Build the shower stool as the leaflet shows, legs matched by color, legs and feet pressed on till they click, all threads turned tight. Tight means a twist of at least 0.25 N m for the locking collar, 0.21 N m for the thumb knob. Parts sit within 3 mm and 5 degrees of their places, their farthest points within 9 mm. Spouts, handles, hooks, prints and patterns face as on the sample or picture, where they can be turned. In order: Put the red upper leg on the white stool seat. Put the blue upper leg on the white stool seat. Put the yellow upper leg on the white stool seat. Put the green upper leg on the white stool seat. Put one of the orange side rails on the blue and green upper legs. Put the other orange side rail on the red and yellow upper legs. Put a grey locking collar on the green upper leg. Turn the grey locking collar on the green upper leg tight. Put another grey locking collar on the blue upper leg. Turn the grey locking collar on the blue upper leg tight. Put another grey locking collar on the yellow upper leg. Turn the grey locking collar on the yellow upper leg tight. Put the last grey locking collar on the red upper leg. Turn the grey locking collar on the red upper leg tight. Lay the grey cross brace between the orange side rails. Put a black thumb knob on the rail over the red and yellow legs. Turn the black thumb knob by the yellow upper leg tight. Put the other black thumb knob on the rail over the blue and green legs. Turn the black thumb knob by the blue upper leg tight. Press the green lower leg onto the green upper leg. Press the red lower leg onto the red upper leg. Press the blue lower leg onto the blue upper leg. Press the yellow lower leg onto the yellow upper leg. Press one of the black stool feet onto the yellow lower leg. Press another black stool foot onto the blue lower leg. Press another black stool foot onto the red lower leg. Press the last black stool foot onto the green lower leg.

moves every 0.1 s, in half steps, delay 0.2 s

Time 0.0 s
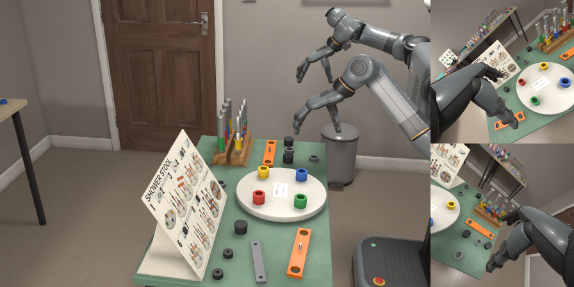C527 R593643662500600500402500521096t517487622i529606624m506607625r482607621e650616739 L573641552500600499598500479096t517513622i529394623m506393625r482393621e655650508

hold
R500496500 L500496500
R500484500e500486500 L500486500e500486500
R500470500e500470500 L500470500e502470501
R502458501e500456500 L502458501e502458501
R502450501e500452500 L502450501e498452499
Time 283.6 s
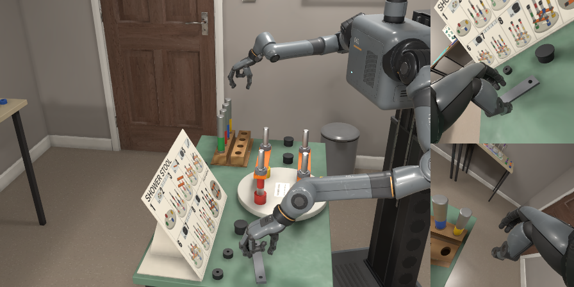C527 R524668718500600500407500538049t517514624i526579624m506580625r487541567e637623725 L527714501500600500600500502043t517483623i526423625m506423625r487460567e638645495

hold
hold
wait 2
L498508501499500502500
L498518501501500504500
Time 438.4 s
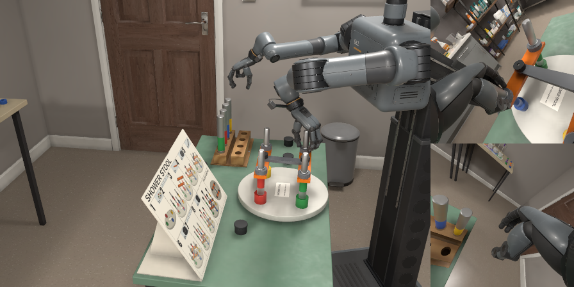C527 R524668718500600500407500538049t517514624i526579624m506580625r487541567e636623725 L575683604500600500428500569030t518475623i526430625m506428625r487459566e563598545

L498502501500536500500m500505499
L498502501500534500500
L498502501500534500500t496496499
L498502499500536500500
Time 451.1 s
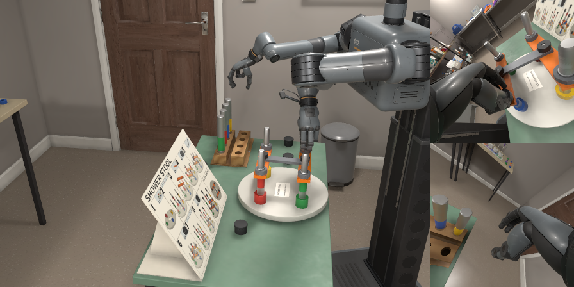C527 R524668718500600500407500538049t517514624i526579624m506580625r487541567e636623725 L575682605500600501501499600024t518472623i525432624m506430624r487460564e563597552

L500502500500514500500i500501500
hold
Lt499497499
Lt499496499i500501500m500503499r500500499
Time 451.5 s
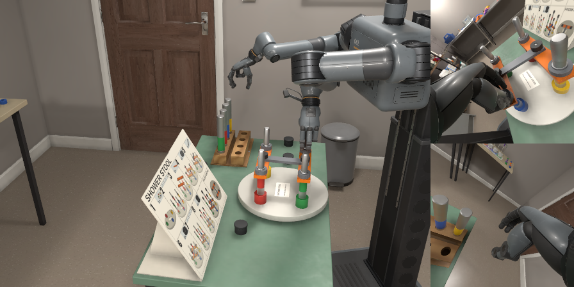C527 R524668718500600500407500538049t517514624i526579624m506580625r487541567e636623725 L575682605500600501513499599022t518471623i525433624m506431624r487460564e563595553

L500500500t499495499
Lt499497499i500499500m500502499
Lt499504500i500495500m500498499r500500501
Lt498511501i501491501m500493500r500500503
Lt498513501i501491501m500492501r500500504
L500500500500486500500t499511501
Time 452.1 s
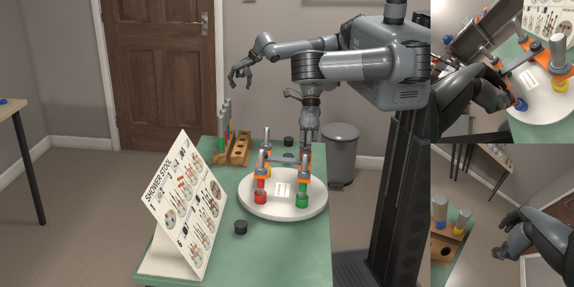C527 R524668718500600500407500538049t517514624i526579624m506580625r487541567e636623725 L575682605500600501514499599023t518471623i525432624m506431624r487460563e563595553

L500500500500462500500t500505500
L501500498500440500500t500501500
L501500498500426500500
L501500498500420500500
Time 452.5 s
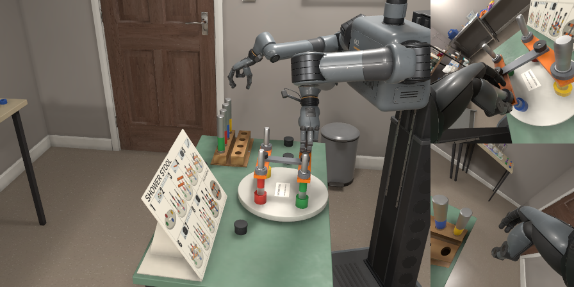C527 R524668718500600500407500538049t517514624i526579624m506580625r487541567e636623725 L575682605500600501501499600044t517484624i526424625m506423625r487460567e563597552

L501500498500418500500e502514467
L501500498501424498500
L501500498501434498500
L501500498500456500500
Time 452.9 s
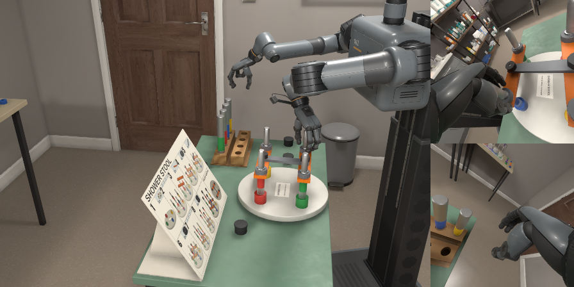C527 R524668718500600500407500538049t517514624i526579624m506580625r487541567e636623725 L575682604499600500446499584044t517484624i526423625m506423625r487460567e563601546

L500500500500482500500
hold
hold
Lt500499500i500502500m500501500
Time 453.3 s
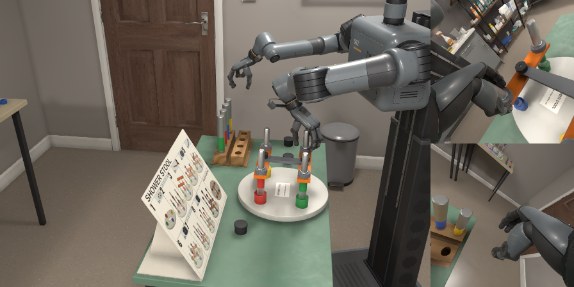C527 R524668718500600500407500538049t517514624i526579624m506580625r487541567e636623725 L575682604500600500421500561044t517484624i526423625m506423625r487460567e564603541

L500502500500504500500t500494500i499506500m500506500
L500506500500508500500
L500508500500514500500t500495500i499506500m500506500
L500506500500520500500t500495500i500502500m500500499
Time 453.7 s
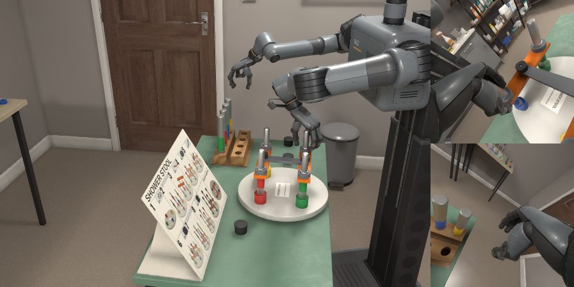C527 R524668718500600500407500538049t517514624i526579624m506580625r487541567e636623725 L575682604500600500421500562040t517482624i526426625m506425625r487460567e564603541

L498504501499530502500t500496500
L498500501501544502500t500499499i500503499m500502499
L498500501500558500500t501485496i499512497m500511497r500500498
L499500502500570500500t502472490i499518495m500517495r500500497
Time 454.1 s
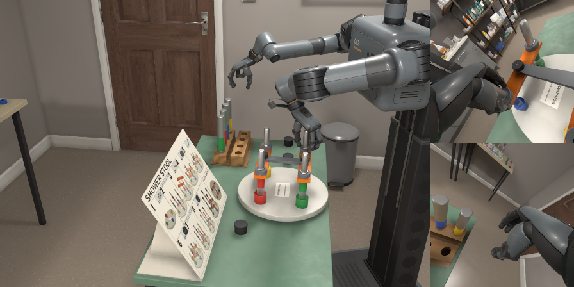C527 R524668718500600500407500538049t517514624i526579624m506580625r487541567e636623725 L575683604500600500432500573032t517477624i526429625m506427624r487460567e563603544

L499500502500576500500t503462484i498523493m500521492r500500497
L496502501499578502500t499463485m500519493r500500497
L496500499500478500500t495465485i498523492r500500497
L498506499t499468486i498520493m500518493r500500497
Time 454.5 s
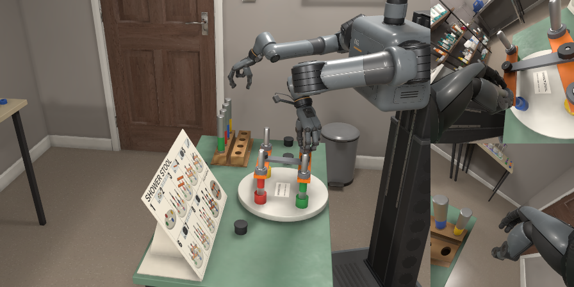C527 R524667718500600500407500538049t517514624i526579624m506580625r487541567e636623725 L576683605500600501474499597027t524474623i526430625m506430624r487459564e563601550

Lt504467485r500500497
hold
Lt506467485r500499497
L505506504500506500500t505472488i499513495m500516494
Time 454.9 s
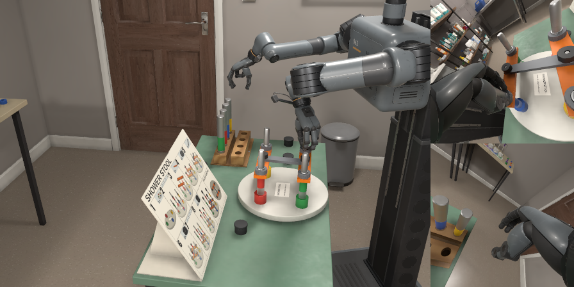C527 R523668718500600500407500538049t517514624i526579624m506580625r487541567e636623725 L575682604501600500466500594020t515470622i525437624m506431624r487459560e563602548

L505504504502524499500t504480493i499510497m500513496r500499497
L505502504502544499500t503487496i500506498m500509497
L503502505502560501500t500495499i500502500m500505499r500499498
L501502504500566500500t498499500i500501500m500502500
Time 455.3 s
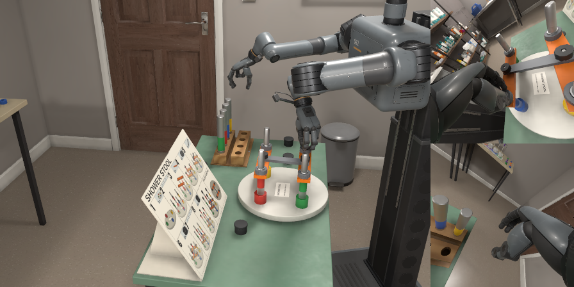C527 R524668718500600500407500538049t517514624i526579624m506580625r487541567e636623725 L575682604500600500474500597020t517470622i525436624m506431624r487458557e563602549

L501502502500562500500t497501500i500501500r500499500
L502504501500546500500m500502500r500500502
L502504501500524500500
Lt498498499m500503499
